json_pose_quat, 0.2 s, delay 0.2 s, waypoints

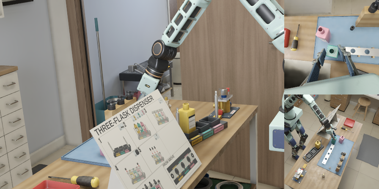R 625 20 142, 45 14 -88, 30 -95 0, 50. Base. Camera -198 1443 694, 46 -84 -27, -88 -46 -8
{"arm": {"position": [0.625, 0.020, 0.142], "rotation": [0.035, -0.959, -0.149, -0.238], "gripper": 0.050}, "base": [0.000, 0.000, 0.000]}

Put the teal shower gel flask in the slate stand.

{"arm": {"position": [0.625, 0.019, 0.142], "gripper": 0.010}}
